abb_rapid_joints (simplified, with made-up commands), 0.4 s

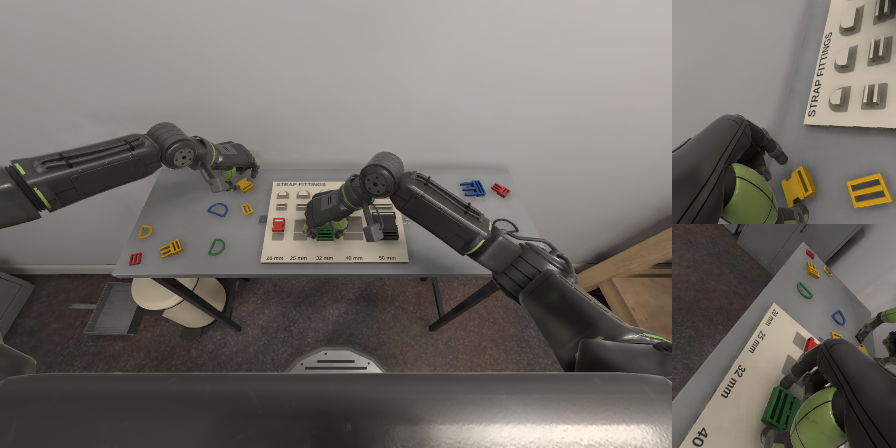R joints 43 21 -56 99 65 -72 -33, 409 26 25, 5 0 -100, 0 100 0, 26, tips 15 18 124, 15 75 125, 6 45 63, -10 42 56, -22 42 51. L joints 76 52 -95 90 72 -36 -4, 565 242 38, 14 14 -98, -70 71 0, 29, tips 15 -16 124, 15 -76 125, 6 -44 74, -10 -40 66, -21 -39 59. Torso joints 414. Base. Head 0 57. Camera 93 1 569, 54 0 -84, 0 -100 0
T_ROB_R: MoveAbsJ [42.5,20.9,-56.3,99.3,64.6,-72.1,-32.7], v10, fine, tool0;
T_ROB_R: g_MoveTo 26.5;
T_ROB_R: Set_thumb [14.6,18.1,123.9];
T_ROB_R: Set_index [15.3,74.6,125.0];
T_ROB_R: Set_middle [6.4,44.5,62.8];
T_ROB_R: Set_ring [-9.6,41.8,56.4];
T_ROB_R: Set_little [-21.9,41.6,51.0];
T_ROB_L: MoveAbsJ [75.9,52.4,-95.4,89.8,71.7,-35.7,-4.4], v10, fine, tool0;
T_ROB_L: g_MoveTo 28.7;
T_ROB_L: Set_thumb [15.4,-16.4,124.0];
T_ROB_L: Set_index [15.1,-76.4,125.4];
T_ROB_L: Set_middle [6.4,-43.6,73.9];
T_ROB_L: Set_ring [-10.1,-39.9,66.0];
T_ROB_L: Set_little [-21.2,-39.4,59.2];
Set_torso [414.0];
Set_base [0.0,0.0,0.0];
Set_head [0.0,57.4];

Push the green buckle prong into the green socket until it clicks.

T_ROB_R: MoveAbsJ [39.9,22.8,-56.1,105.5,60.9,-73.2,-23.0], v80, fine, tool0;
T_ROB_R: g_MoveTo 27.9;
T_ROB_R: Set_thumb [14.6,17.0,123.9];
T_ROB_R: Set_index [15.3,76.6,125.0];
T_ROB_R: Set_middle [6.4,43.6,73.3];
T_ROB_R: Set_ring [-9.5,40.6,63.9];
T_ROB_R: Set_little [-21.0,39.7,57.2];
T_ROB_L: Set_thumb [15.4,-16.1,124.9];
T_ROB_L: Set_index [15.1,-76.6,125.5];
T_ROB_L: Set_middle [6.4,-43.6,74.0];
T_ROB_L: Set_ring [-10.2,-39.8,66.0];
T_ROB_L: Set_little [-21.6,-39.7,59.1];
